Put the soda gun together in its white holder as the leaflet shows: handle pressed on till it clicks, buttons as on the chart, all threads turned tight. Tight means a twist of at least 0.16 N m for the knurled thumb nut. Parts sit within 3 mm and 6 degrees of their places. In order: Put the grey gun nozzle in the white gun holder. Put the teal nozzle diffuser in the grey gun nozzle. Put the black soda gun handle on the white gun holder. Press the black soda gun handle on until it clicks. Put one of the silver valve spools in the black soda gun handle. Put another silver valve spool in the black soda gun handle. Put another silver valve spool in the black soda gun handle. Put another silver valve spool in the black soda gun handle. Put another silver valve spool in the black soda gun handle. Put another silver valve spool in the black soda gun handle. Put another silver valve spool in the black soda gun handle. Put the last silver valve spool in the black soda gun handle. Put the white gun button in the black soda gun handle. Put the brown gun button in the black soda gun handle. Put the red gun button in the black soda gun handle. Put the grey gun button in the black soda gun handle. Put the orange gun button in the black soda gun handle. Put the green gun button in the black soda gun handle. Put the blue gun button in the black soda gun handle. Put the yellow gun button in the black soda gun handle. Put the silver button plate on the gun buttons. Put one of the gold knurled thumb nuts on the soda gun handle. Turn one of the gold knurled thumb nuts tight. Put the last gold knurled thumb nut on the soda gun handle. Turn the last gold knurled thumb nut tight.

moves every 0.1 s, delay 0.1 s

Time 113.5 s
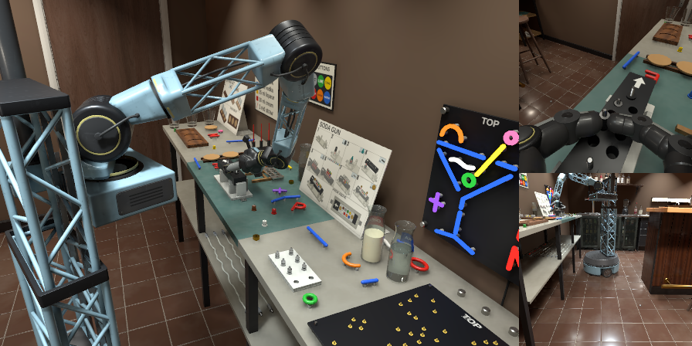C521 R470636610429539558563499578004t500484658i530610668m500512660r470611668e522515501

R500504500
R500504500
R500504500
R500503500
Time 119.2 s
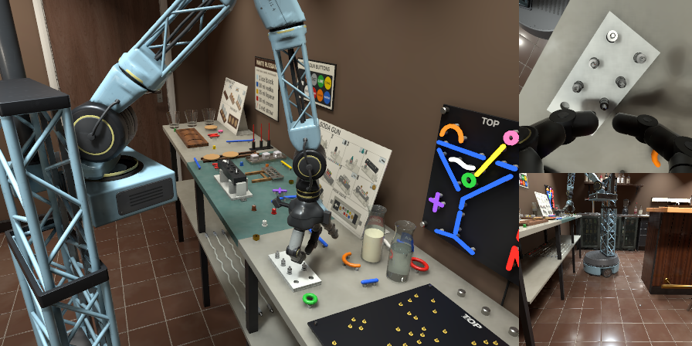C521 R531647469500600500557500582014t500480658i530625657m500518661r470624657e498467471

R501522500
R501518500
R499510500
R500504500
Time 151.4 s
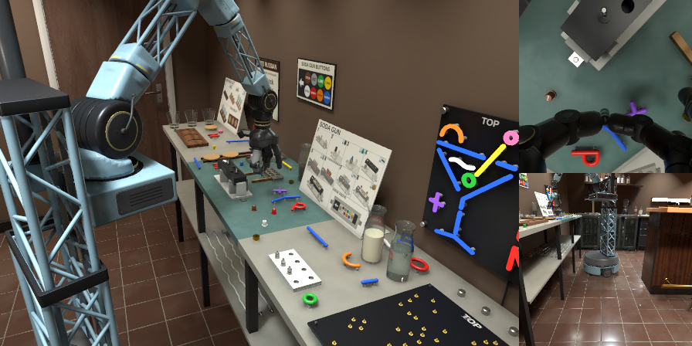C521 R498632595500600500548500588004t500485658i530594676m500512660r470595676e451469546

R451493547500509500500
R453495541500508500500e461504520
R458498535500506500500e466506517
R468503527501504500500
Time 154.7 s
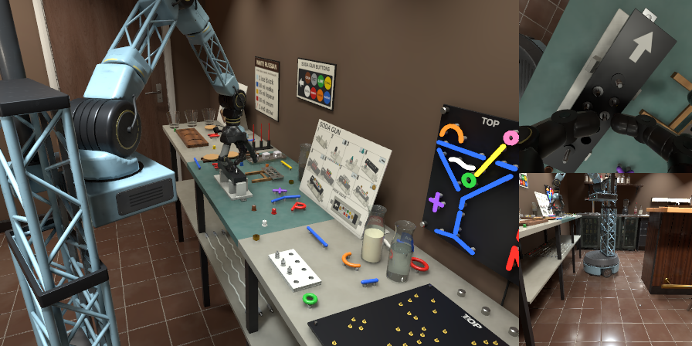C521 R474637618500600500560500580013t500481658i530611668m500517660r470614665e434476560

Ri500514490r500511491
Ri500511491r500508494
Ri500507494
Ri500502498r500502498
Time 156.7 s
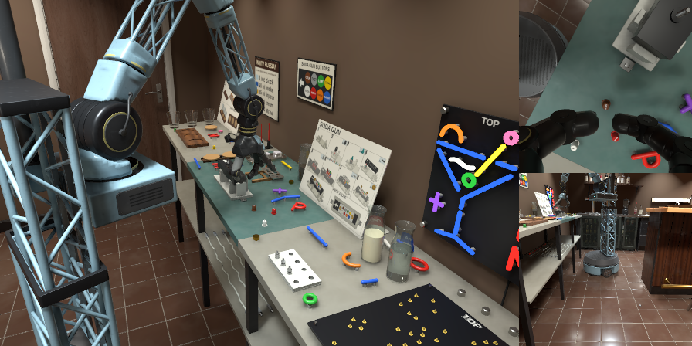C521 R490632561496600504561499579013t500481658i530624657m500517660r470623658e457457528

R517504445501501502500e521496476
R517504443501501502500e517498481
R517505441501500502500e516500483
R517505440501500502500e517501484
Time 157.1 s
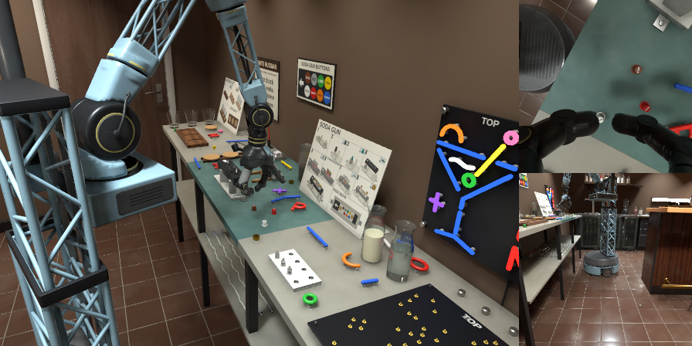C521 R497633538493600507562499578013t500481658i530624657m500517660r470623658e465456518

R518505441e520502478
R517504444500501502500e524501471
R516504444e525502466
R516504443501501501500e525502465
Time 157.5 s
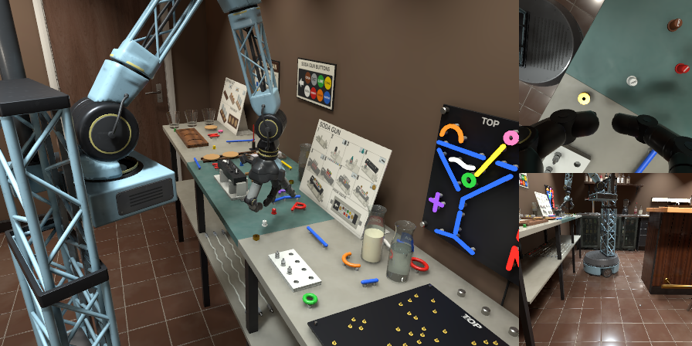C521 R504635515491599508563500578013t500481658i530624657m500517660r470623658e475456506

R517505441501500501500e525504464
R517506441501500501500e524506463
R515511447500501501500e524510467
R512516457500501501500
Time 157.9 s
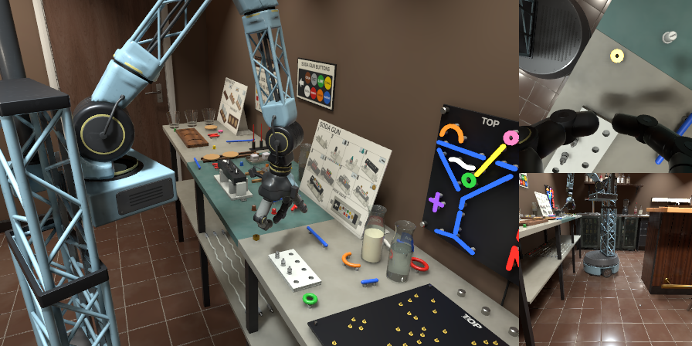C521 R511638491489599510563499578013t500481658i530624657m500517660r470623658e485459491

R508520473
R505520486
R501513495
R500505498
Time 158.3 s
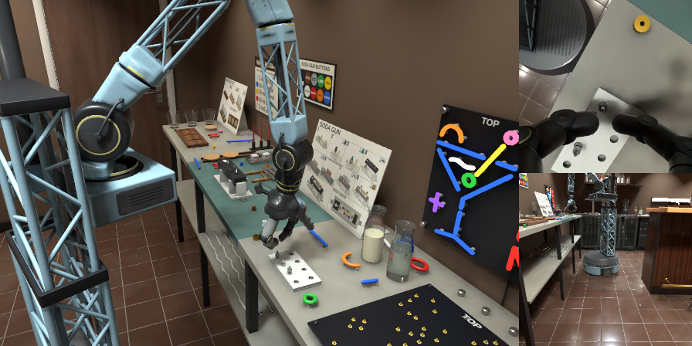C521 R513645483488599510563500577013t500481658i530624657m500517660r470623658e494465484

hold
hold
R500509501
R499519500
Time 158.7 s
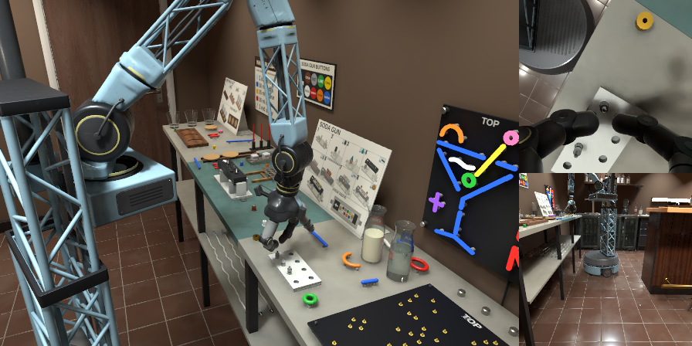C521 R513647483489599510563500577013t500481658i530624657m500517660r470623658e495466483

R500523500
R501518500
R500510500
hold
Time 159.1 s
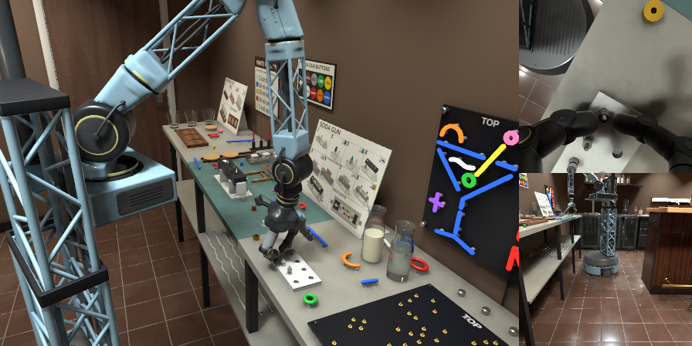C521 R513654483488599509563500577013t500481658i530624657m500517660r470623658e501472481

hold
hold
Rt500503500m500496500
Rt500505500m500495500
Rm500495500
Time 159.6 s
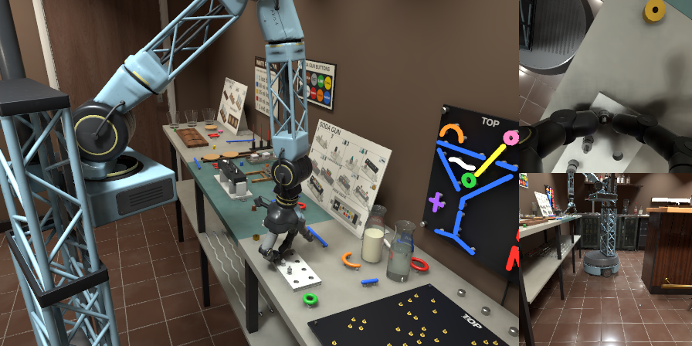C521 R513654483489599510563500577010t500482658i530624657m500516660r470623658e501472480

Rt500504500m500495500
Rt500500499m500498498r500501499
Rt500501498i500495504m500495496r500498501
Ri500493506r500495504
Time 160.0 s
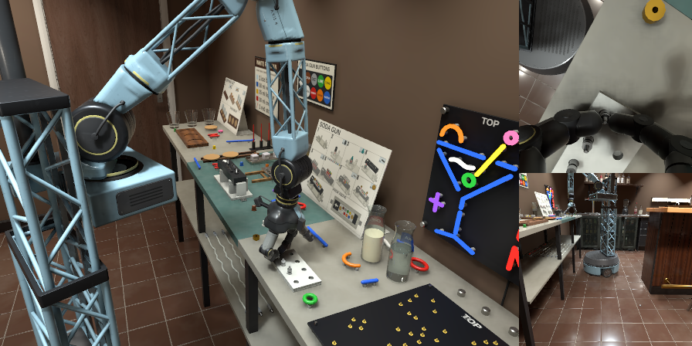C521 R513654483489599510563500577006t500484658i530624657m500513660r470623659e501472480

Rt500503499i500493506m500495498r500494505
Ri500492506r500496503
Ri500492506r500496503
Ri500492506r500496503
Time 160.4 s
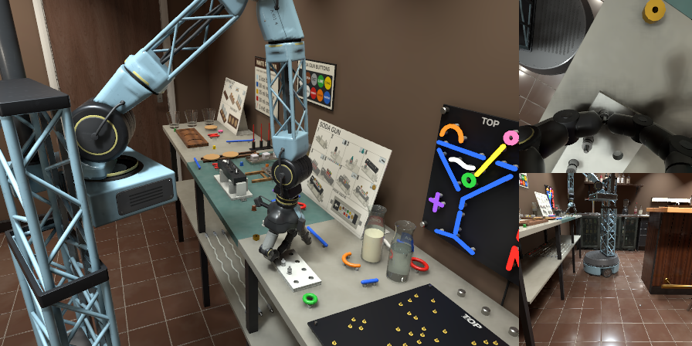C521 R513654483489599510563500577005t500484658i530615664m500512659r470613667e501472480

R500498500t500503498i500492505
R500494500i500492505r500498501
R500489500i500492505m500495498
R499486500i500492505
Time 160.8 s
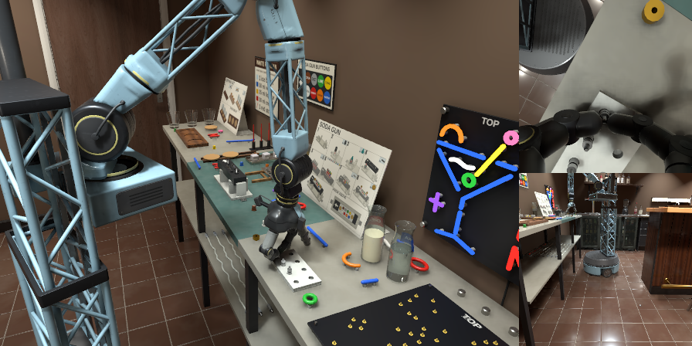C521 R513653483489599510563500577005t500484658i530606671m500512660r470608670e499470481

R500488500r500497502
Rr500495503
hold
hold
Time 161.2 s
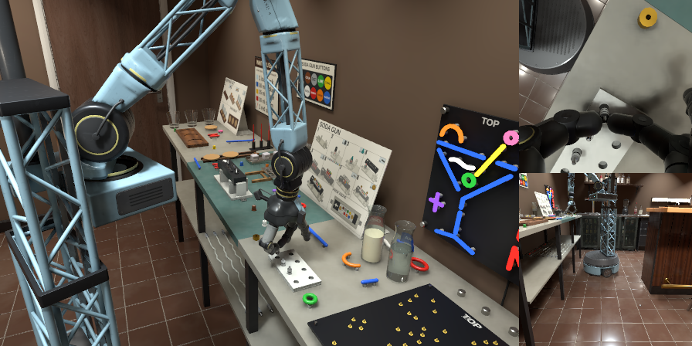C521 R513649483489599510563500577005t500484658i530599675m500512660r470605672e497467482

R500494511
R500487523r500498501
R500486538500499500500e482491535
R500489548
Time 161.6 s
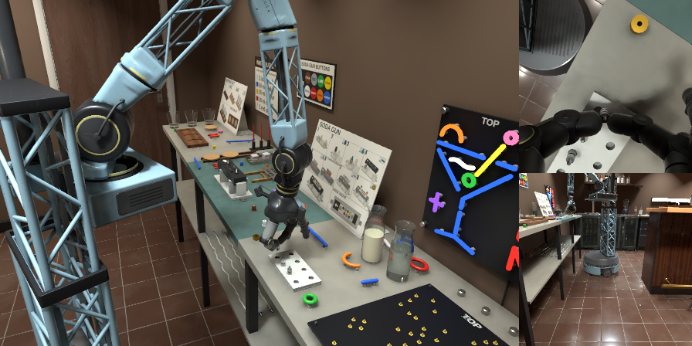C521 R513646489489599510563500577005t500484658i530599675m500512660r470602673e492465490

R500492558500498500500
R498492563t500504498r500498501
R494491565500498500500
R492491566500498500500
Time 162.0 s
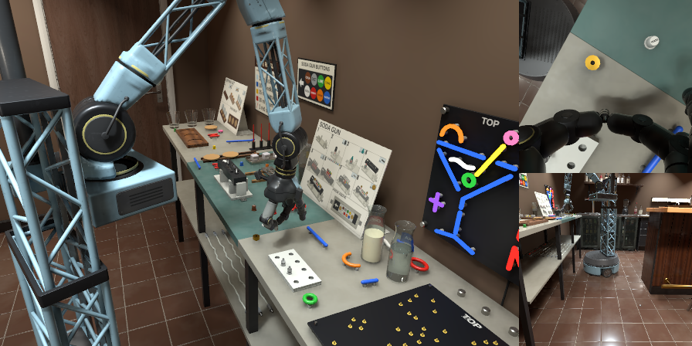C521 R513642513489599509562500579005t500484658i530599675m500512660r470601674e483463508

R487491565500498500500e471499541
R485491564501498500500e470499538
R482491563501498500500
R483491563501498500500
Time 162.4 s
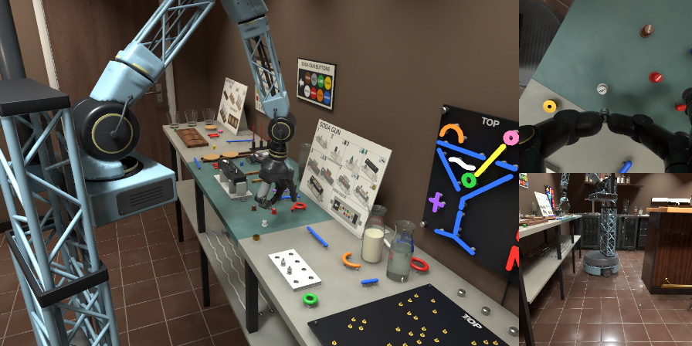C521 R507638540488599509559500580005t500484658i530599675m500512660r470600674e471463524

R482491563500498500500
R482491563500497500500
R481491563
R480491563501498500500e471506527
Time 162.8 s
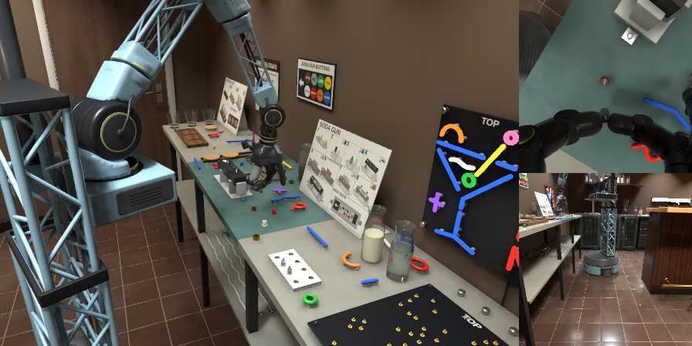C521 R500635566488599508557500582005t500484658i530599675m500512660r470600674e458464537

R477491561501498500500e470506526
R473491560501498500500
R470491557501498500500
R469492554500498500500
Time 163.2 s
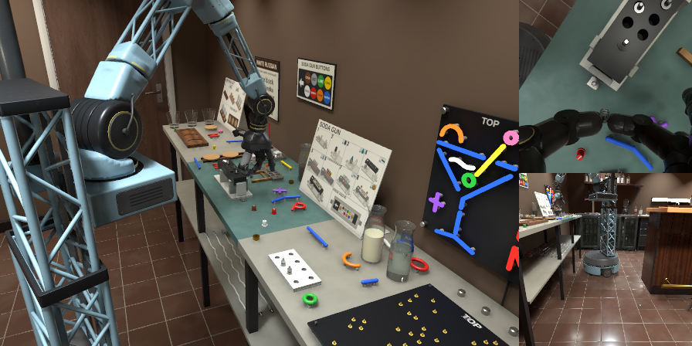C521 R490631591488599508555500584005t500484658i530599675m500512660r470600674e446467547

R470495547
R474499540501499500500e479508517
R482505528e488510514
R489510518
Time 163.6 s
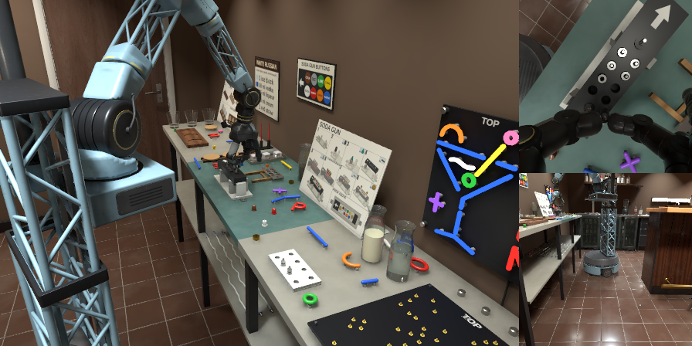C521 R478630609488599508553500585005t500484658i530599675m500512660r470600674e437470554

R494509509
hold
hold
hold
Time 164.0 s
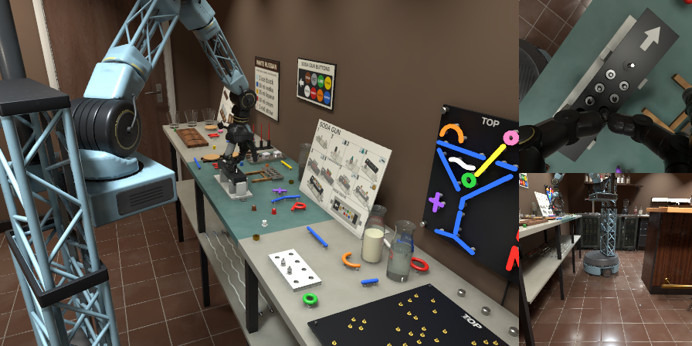C521 R476632613488599508553500585005t500484658i530599675m500512660r470600674e437472555

hold
hold
R500501500
R501503500
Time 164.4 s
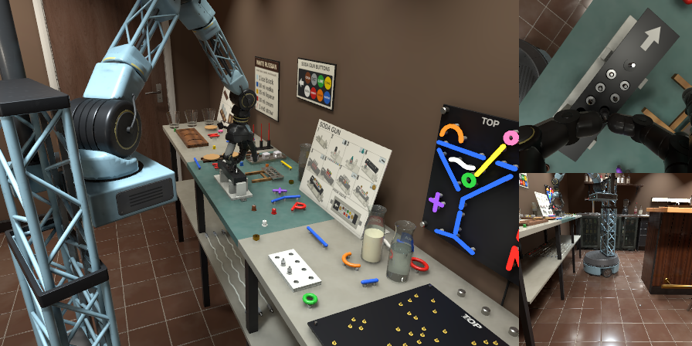C521 R476632613488599509553499585005t500484658i530599675m500512660r470600674e437472555

R501505499
R501506499
R500506499
R500505500
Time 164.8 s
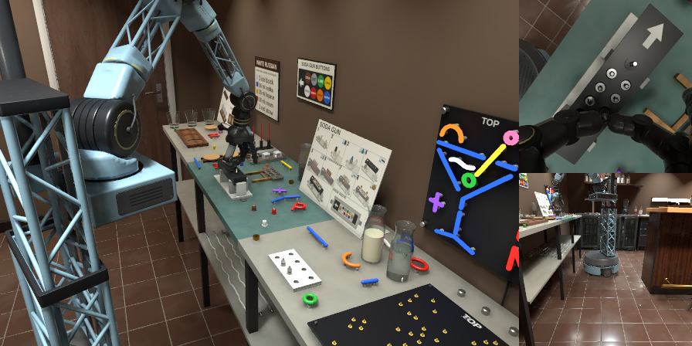C521 R476635613488599508553499585005t500484658i530599675m500512660r470600674e438473556

R500505500
R500504500
R500505500
R500505500
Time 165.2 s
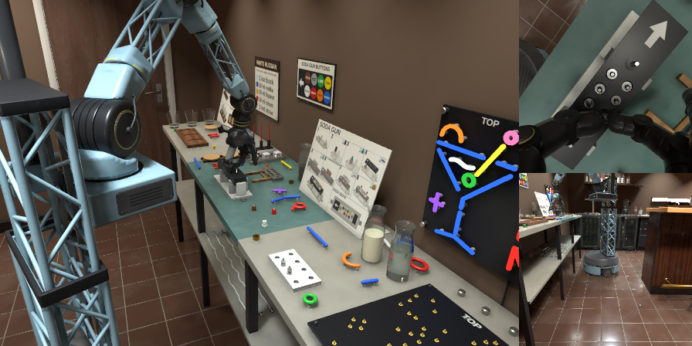C521 R476637613488599508553499585005t500484658i530599675m500512660r470600674e439475557

R500505499
hold
hold
R500500500
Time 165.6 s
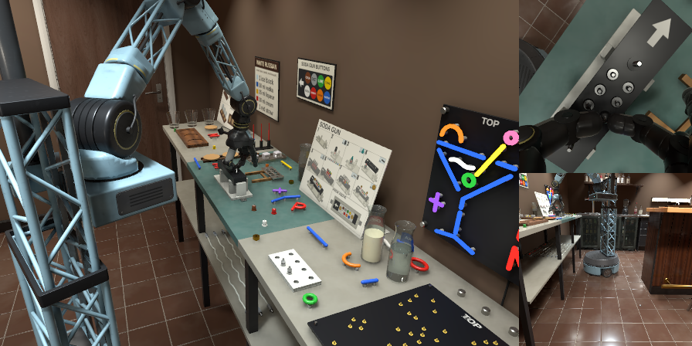C521 R476638612488599509553499585005t500484658i530599675m500512660r470600674e439475558

hold
Rt500503498m500496498r500499500
Rt500501499m500498499
Rt500499500m500501500r500501500
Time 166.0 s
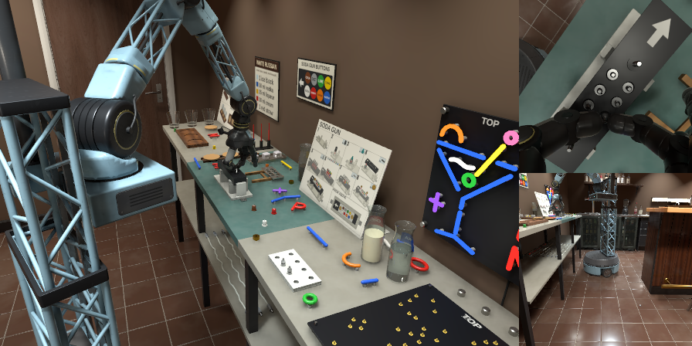C521 R476638613488599509553499585005t500484658i530599675m500512660r470599675e439475558

Rr500501500
Rt500499500m500502500
Rt500498500
Rt500496500m500503500
Rm500503500
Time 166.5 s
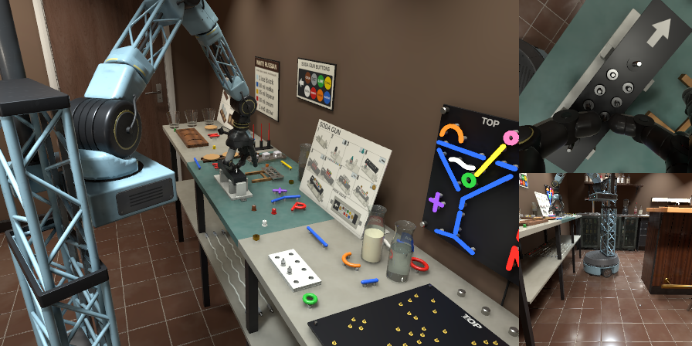C521 R476638613488599509553499585008t500482657i530599675m500514660r470600675e439475558

hold
hold
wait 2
R502489495
R504478489499501500500
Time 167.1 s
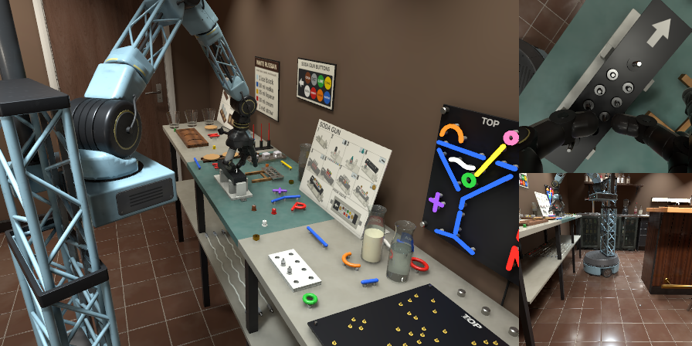C521 R476637612488599508553499585013t500480657i530599675m500516660r470600675e439474557

R507476477499503499500i500511494m500501500r500510494
R509483465499505499500i500518488r500513492
R514493452499507499500i500517488r500514491
R518499444498509499500t500501500i500509493r500511492e508485481
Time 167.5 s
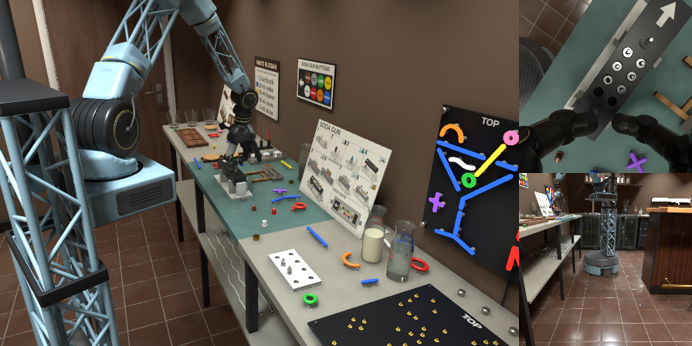C521 R480630599490599508559499581014t500480657i530612668m500517660r470612667e439466548

R518503439498511498500i500507494r500509493e508487483
R518503439497512497500r500507494
R518504437497512497500r500507494
R519504437497512498500i500507495
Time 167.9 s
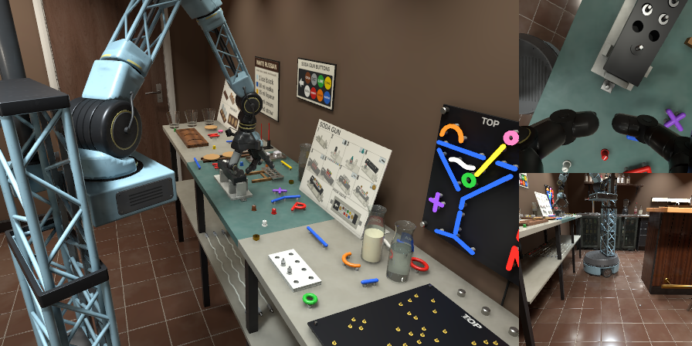C521 R488631574494600507571499570013t500481657i530613666m500517660r470620661e444461540

R519504437497513498500r500505496
R519503438496514498500
R518504438496514498500i500505496r500501499e513497487
R518504438496514498500i500505496r500501499
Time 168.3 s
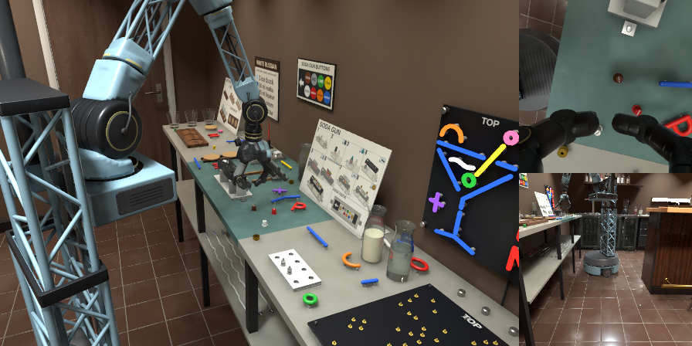C521 R496633548498600504583499555013t500481657i530618663m500517660r470623658e452458532

R519504438496514498500i500505496
R519504437495514498500i500505495r500502498
R519504437495514498500
R519504438496514498500
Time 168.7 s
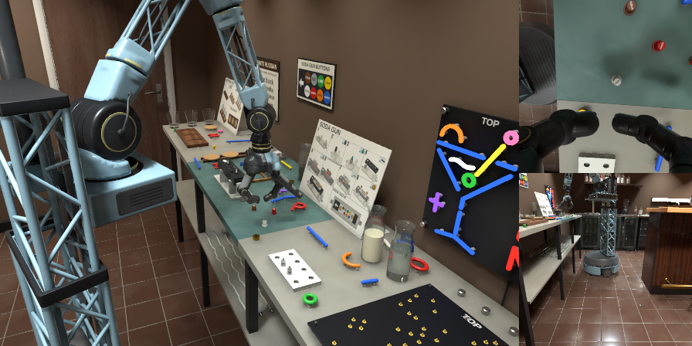C521 R504634522501600499593500537013t500481657i530623658m500517660r470623659e461457525

R518504438496513499500
R519504437496513499500r500503497e523506486
R519504438496513499500e524507486
R518504438496512499500e525508483
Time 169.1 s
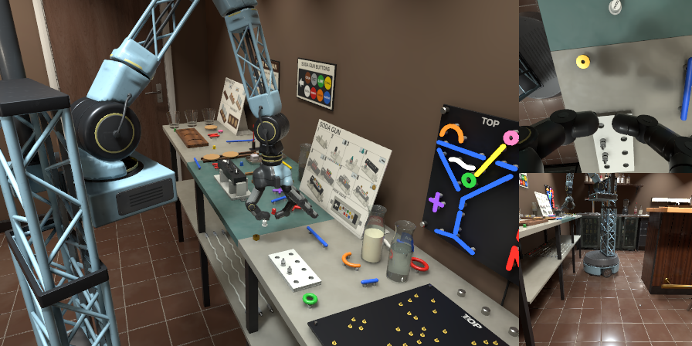C521 R512636496502600494598499519013t500481657i530625657m500517660r470623659e471459517

R518504438496511500500e527508480
R518505441496510500500e527510479
R516510449497508500500e528512479
R512516459498506499500e529515480
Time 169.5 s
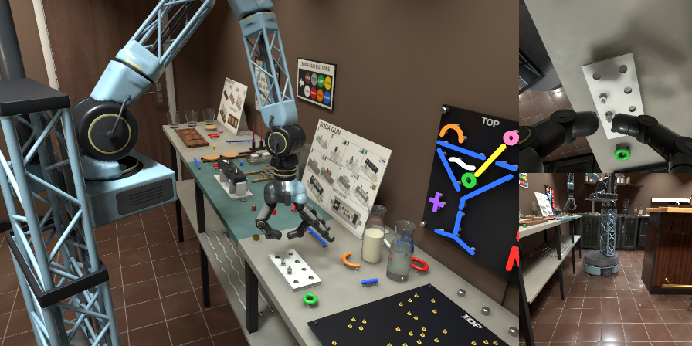C521 R519638472500599490600500505013t500481657i530625657m500517660r470622659e483463507

R508519473498504499500e526515482
R504519486e522513484
R501513495e513508490
R500505499500500500500
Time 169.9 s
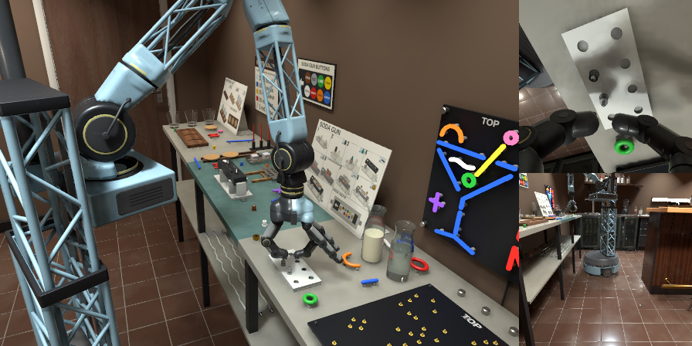C521 R521646464500599488600500501013t500481657i530625657m500517660r470622659e492468501

hold
hold
R499509501
R499519500
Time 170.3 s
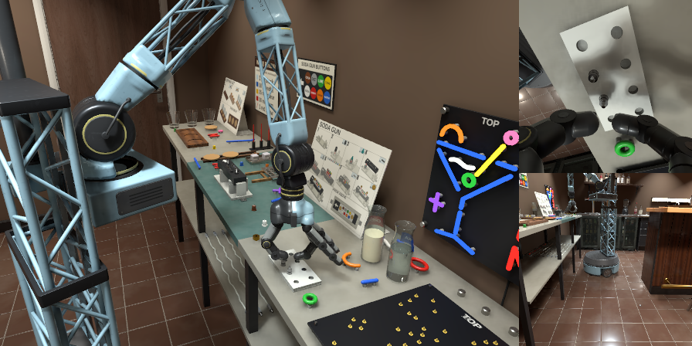C521 R521647465500599488600500501013t500481657i530625657m500517660r470622659e493469500

R499522499
R500518500
R500510500
hold
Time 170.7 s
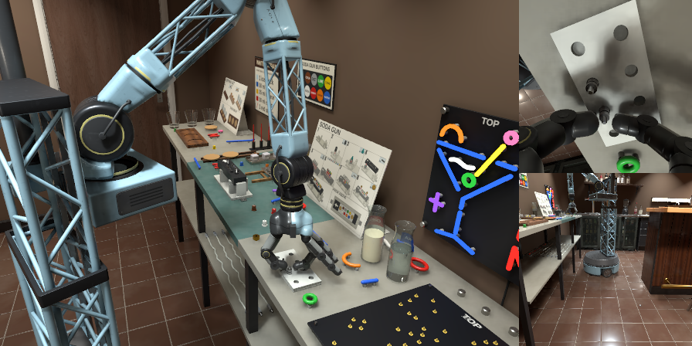C521 R521654465500599488600500501013t500481657i530625657m500517660r470622659e500474496

hold
hold
Rt500501501m500498500r500502498
Rt500504501m500495500
Rt500505500
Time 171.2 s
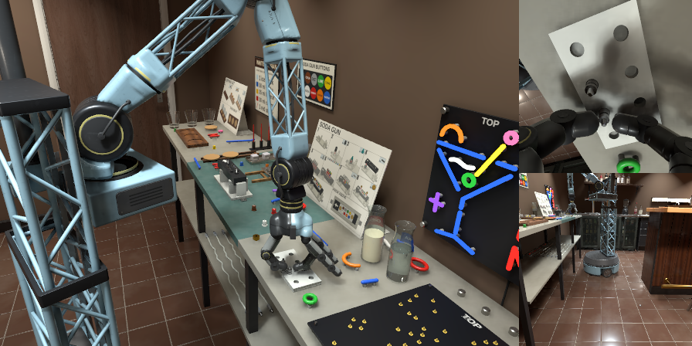C521 R521654465500599488600500501012t500481658i530625657m500517660r470622659e500474495

Rt500505500m500495500
Rt500499500m500499500
Rt500500499i500498502m500496498r500502498
Rt500501498i500495505m500495497r500498501
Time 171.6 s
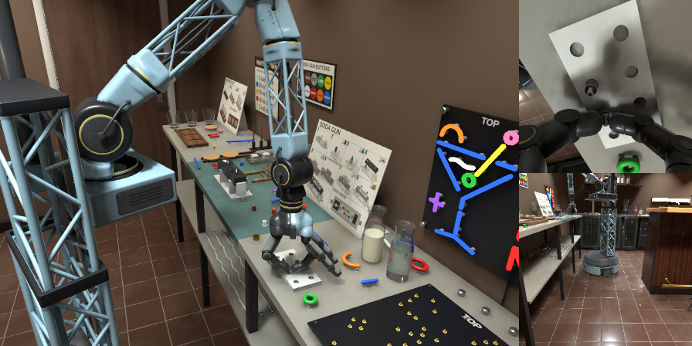C521 R521654465500599488600500501007t500484658i530625657m500514661r470621660e500474495

Ri500493506r500496503
Rt500503498i500492506m500496498r500496503
Rt500503499i500492506r500498501
Ri500492506m500496498r500499501
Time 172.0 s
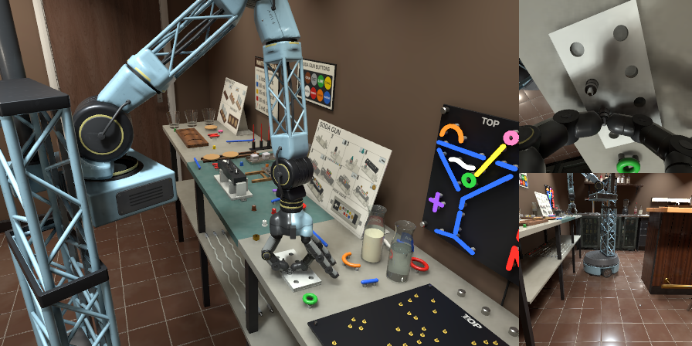C521 R521654465500599488600500501005t500484657i530616664m500512659r470613667e500474495

R500500500i500492505m500495498r500499501
R500496500t500503499i500492505r500499500
R500491500i500492505r500498501
R500487500t500504499i500492505
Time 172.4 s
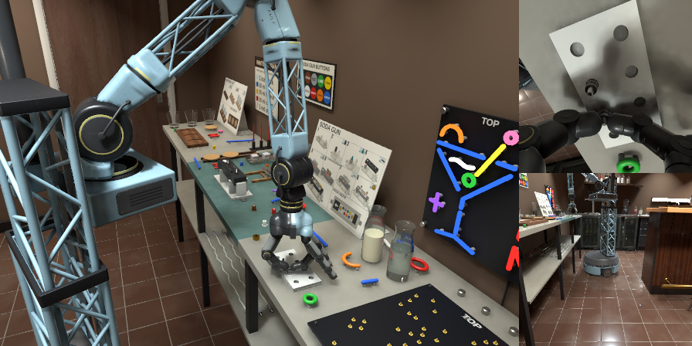C521 R521653465500599488600500501004t500484658i530607670m500512660r470609669e498473496

R499486500t500504498i500492505r500494503
R500491500
Ri500496502m500494497r500494503
R500500500i500498500r500494503
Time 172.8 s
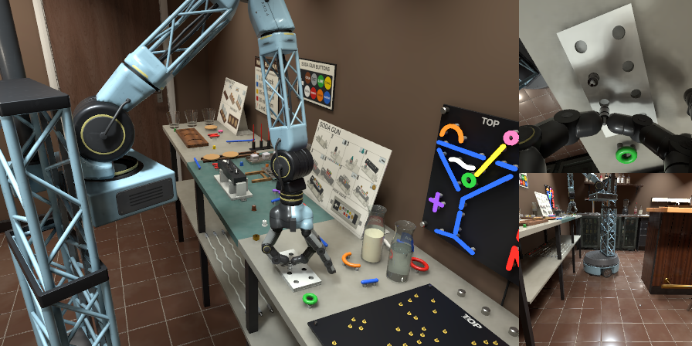C521 R521649465500599488600500501004t500484658i530599675m500512660r470603672e495470498

Ri500499500r500494503
R499498501i500498500r500494503
R497488506
R495478513500499500500
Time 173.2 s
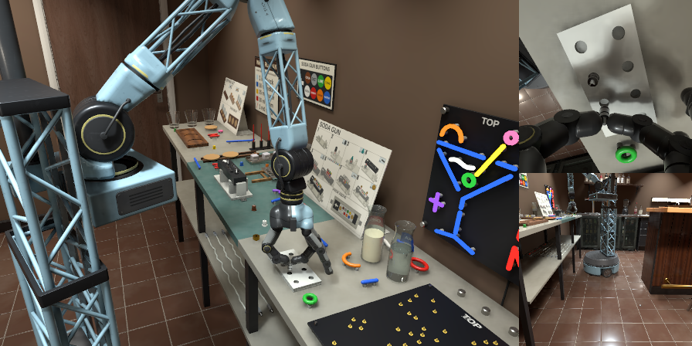C521 R521648465500599488600500501004t500484658i530596676m500512660r470597676e493469500

R490476528500498500500
R486481540500497500500e467484528
R483487552499497500500e467486526
R480490560499496500500e467487525
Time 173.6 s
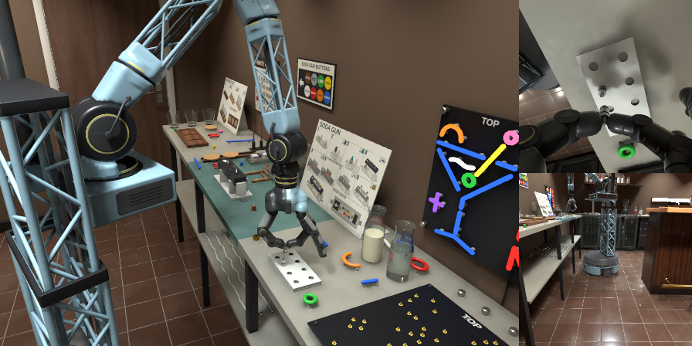C521 R516639477501599488600499504004t500484658i530595676m500512660r470596676e480462510

R479492565500495500500e467489526
R478492566500495501500e468491524
R478492565500495501500e469492521
R478492564500494500500e471492517
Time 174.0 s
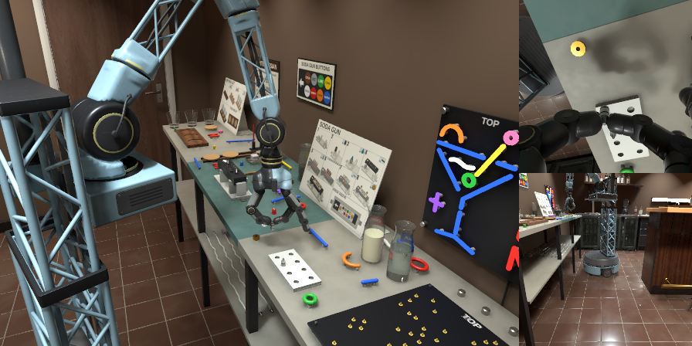C521 R506635507502599488599500512004t500484658i530595676m500512660r470596676e466458521

R478492563501494500500e474494515
R479492563501494500500e472496518
R479492562501494501500
R478492564500494501500
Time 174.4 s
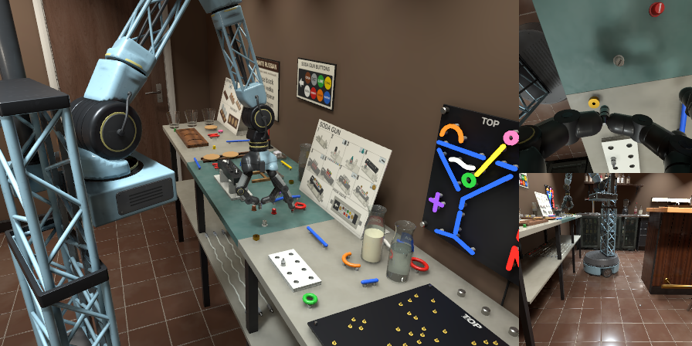C521 R499632530503599488598499519004t500484658i530595676m500512660r470596676e453456529

R478492564500495501500
R478492565501494500500
R478492564501494500500
R478492564501494500500
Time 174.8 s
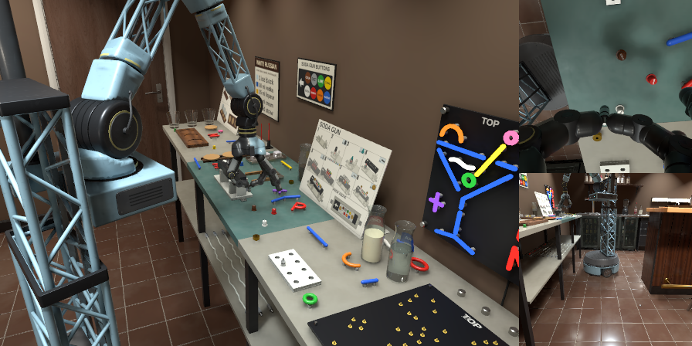C521 R489629556504599488596500528004t500484658i530595676m500512660r470596676e440458538

R478492564500495500500
R478492564500495500500
R479493563500495501500
R480494561501495501500
